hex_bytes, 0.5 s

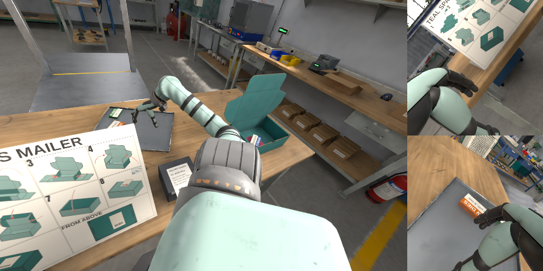R -181 453 503, -1 99 -14, -99 1 11, 80, tips 13 -7 104, 18 85 105, 3 85 105. L -390 450 -247, -6 98 20, 27 21 -94, 62, tips 12 -2 104, 17 -76 105, 4 -77 106. Base. Head -76 42. Camera 1335, 11 69 71, 99 -16 0

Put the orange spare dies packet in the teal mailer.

7D3DE486D80D8CB7E90188008008008008008008008008008008008008008008003DE800800800800800800800800800800800800800800
